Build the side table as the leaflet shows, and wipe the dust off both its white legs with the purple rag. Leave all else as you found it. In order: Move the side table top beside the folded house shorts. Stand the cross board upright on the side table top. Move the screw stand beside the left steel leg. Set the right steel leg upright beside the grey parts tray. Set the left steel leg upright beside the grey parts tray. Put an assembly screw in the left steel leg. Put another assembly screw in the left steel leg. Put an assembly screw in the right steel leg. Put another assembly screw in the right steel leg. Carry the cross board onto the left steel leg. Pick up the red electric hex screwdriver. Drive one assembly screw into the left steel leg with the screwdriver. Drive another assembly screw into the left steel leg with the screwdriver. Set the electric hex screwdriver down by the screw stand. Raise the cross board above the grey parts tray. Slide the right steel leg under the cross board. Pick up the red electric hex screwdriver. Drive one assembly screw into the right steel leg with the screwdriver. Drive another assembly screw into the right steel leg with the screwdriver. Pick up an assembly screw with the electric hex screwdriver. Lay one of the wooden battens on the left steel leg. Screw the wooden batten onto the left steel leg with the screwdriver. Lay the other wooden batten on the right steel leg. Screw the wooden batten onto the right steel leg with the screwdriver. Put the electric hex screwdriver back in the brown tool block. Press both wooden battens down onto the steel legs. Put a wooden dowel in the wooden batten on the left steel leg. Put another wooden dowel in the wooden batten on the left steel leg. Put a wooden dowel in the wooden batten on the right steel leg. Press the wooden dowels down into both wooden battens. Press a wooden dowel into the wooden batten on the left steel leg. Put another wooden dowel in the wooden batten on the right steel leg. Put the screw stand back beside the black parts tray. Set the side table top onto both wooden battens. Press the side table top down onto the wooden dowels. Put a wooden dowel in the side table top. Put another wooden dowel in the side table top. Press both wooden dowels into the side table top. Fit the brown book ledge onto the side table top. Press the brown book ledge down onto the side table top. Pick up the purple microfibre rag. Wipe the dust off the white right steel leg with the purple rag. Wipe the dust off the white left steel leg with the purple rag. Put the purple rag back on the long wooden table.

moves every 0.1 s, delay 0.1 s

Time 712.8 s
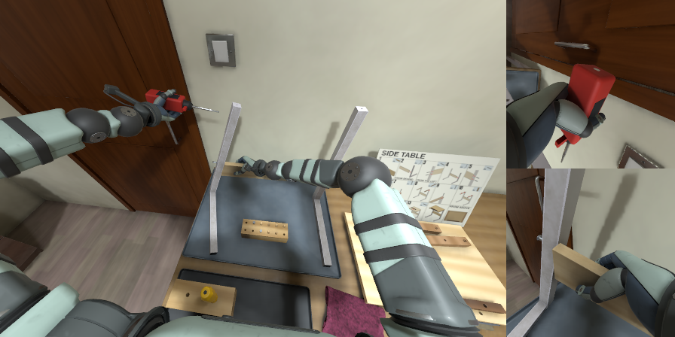C548 R482638371426567496486491599016t513523604i517551605m503551605r489552602e557568304 L438565388547469583520412456010t518474601i518450603m503454601r490446601e395538274 E506548

Ri500495500m500495500r500495500 Li497531485m500504498
Ri500494500m500500499r500495500
Rt500511498i500495498m500497498r500498499
Rt503530488i499485492m500492495r501495498
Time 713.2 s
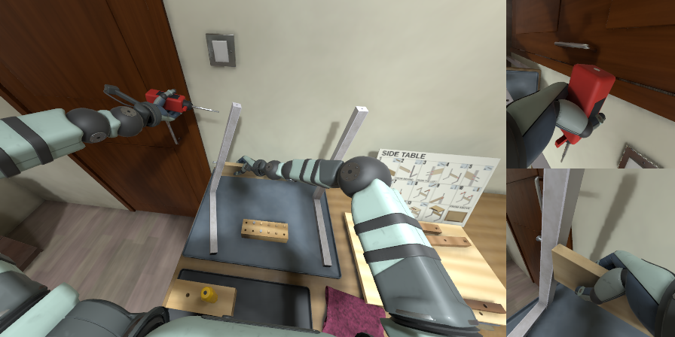C548 R482638371426567496486490599014t513522604i518547606m503549605r489549603e557568304 L438565388547469583520412456010t518474601i518449604m503454601r490447601e395538274 E506548

Rt506544475i499476485m501486493r501493497
Rt507545470i499473483m501485492r501492497
Ri499472483m501484492
hold
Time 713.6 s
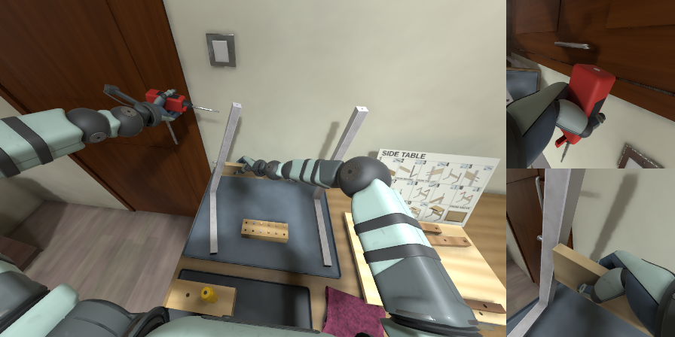C548 R482638371426567496486490599010t513525604i517547605m506548604r490549602e557568304 L438565388547469583520412456010t518474601i518449604m503454601r490447601e395538274 E506548

hold
Rr501492496
hold
hold
L500501498
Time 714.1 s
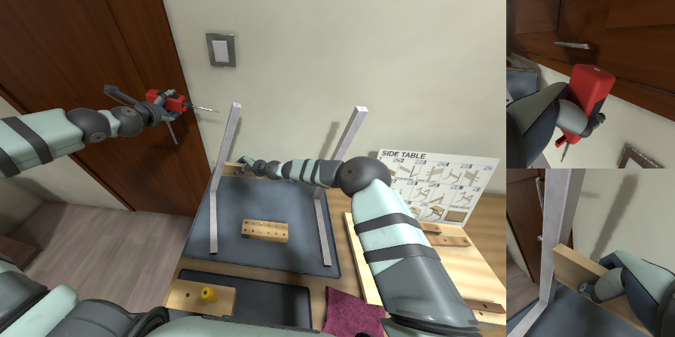C548 R482638371426567496486490598010t512525604i518547605m503548605r490549602e557568304 L438565388547469583520412456010t518474601i518449604m503454601r490447601e395538274 E506548

R501501497499501501500 L498504497
R501501496499503501500 L493511495500500502500
R501501495499504500500 L489517494500500503500
R501501495499504500500 L487522492500500503500
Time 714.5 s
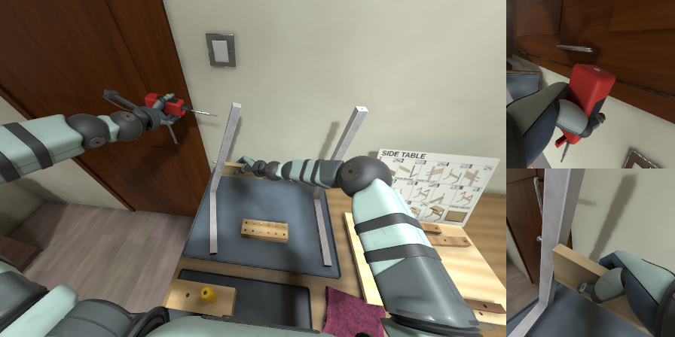C548 R482638371426567498488490599010t512525604i518546605m503548605r490549602e557567304 L435570386547470583522413456010t518474601i518449604m503454601r490447601e393541273 E506548

R501501495500505501500 L486524492500500503500
R501501495500505501500 L486524492500501503500
R501501496499505501500 L486525492500501503500
R500501496499506501500t508545470i498474484m501486493r501493497 L486525492500500504500
